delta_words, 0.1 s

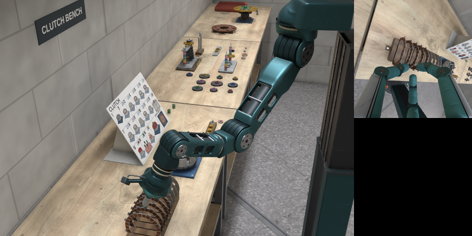R -98 840 1053, -22 85 48, 40 -37 84, 22, tips 0 -19 152, 17 10 153, -17 10 153. Base. Camera 1905, -1 47 88, 100 2 0

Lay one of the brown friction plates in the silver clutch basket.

R down 4 tipaway 0 open 1t500500500i500500500m500500500
